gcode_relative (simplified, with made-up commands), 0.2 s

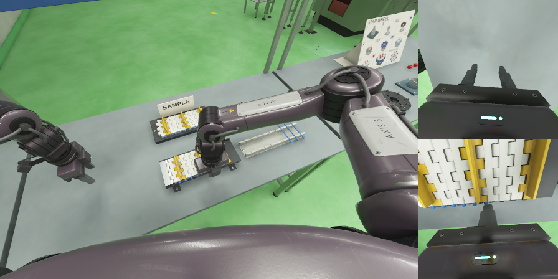R 380 -34 59, -1 0 -100, 29 -96 0, 0. L 396 398 110, 0 0 -100, 95 32 0, 50. Base. Camera 129 -3 666, 56 -5 -83, -8 -100 0

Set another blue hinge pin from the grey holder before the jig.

T1 G91 G1 X7.2 Y-22.0 Z12.5 A0.0 B0.0 C0.0 S19.0
T2 G91 G1 X-0.9 Y-0.1 Z0.4
